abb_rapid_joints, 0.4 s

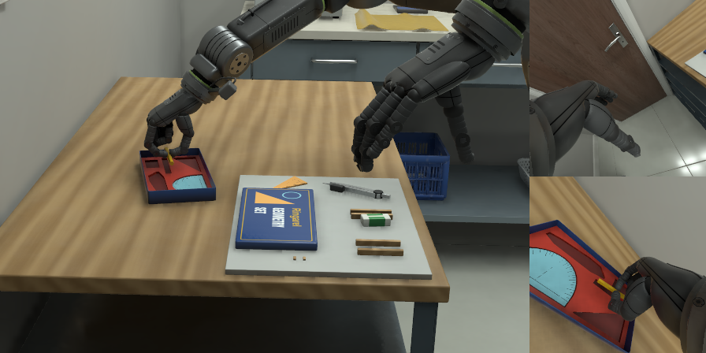R joints 97 45 -122 76 75 -33 42, 657 -286 23, 2 1 -100, 100 7 2, 0, tips 15 31 90, 16 46 92, 5 37 54, -8 35 48, -18 35 44. L joints 16 98 2 123 86 -70 36, 436 365 236, 0 0 -100, -100 0 0, 81, tips 13 10 103, 18 -89 104, 3 -90 105, -11 -90 102, -24 -88 86. Torso joints 699. Base. Camera 673 1121 486, -12 -94 -33, -99 12 2
T_ROB_R: MoveAbsJ [97.2,44.6,-121.5,76.5,75.5,-32.7,42.1], vmax, fine, tool0;
T_ROB_R: g_MoveTo 0.0;
T_ROB_R: Set_thumb [14.9,31.1,90.3];
T_ROB_R: Set_index [16.2,45.7,91.5];
T_ROB_R: Set_middle [5.3,37.4,54.4];
T_ROB_R: Set_ring [-8.1,35.1,48.2];
T_ROB_R: Set_little [-18.3,35.0,43.5];
T_ROB_L: MoveAbsJ [15.9,98.5,2.4,123.4,86.2,-69.9,35.8], vmax, fine, tool0;
T_ROB_L: g_MoveTo 80.6;
T_ROB_L: Set_thumb [12.6,10.4,103.3];
T_ROB_L: Set_index [17.7,-89.0,104.3];
T_ROB_L: Set_middle [3.3,-89.5,105.2];
T_ROB_L: Set_ring [-10.5,-90.1,102.1];
T_ROB_L: Set_little [-23.6,-87.9,85.7];
Set_torso [698.9];
Set_base [0.0,0.0,0.0];

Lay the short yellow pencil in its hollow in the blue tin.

T_ROB_R: MoveAbsJ [94.1,44.6,-120.4,74.4,76.5,-29.7,43.9], vmax, fine, tool0;
T_ROB_R: Set_thumb [15.4,35.3,88.2];
T_ROB_R: Set_index [16.7,41.8,89.4];
T_ROB_R: Set_middle [5.3,37.4,54.3];
T_ROB_R: Set_ring [-8.1,35.2,48.2];
T_ROB_R: Set_little [-18.0,35.0,43.4];
T_ROB_L: MoveAbsJ [16.0,98.4,2.3,123.4,86.2,-69.9,35.8], vmax, fine, tool0;
Set_base [0.1,-0.2,0.0];
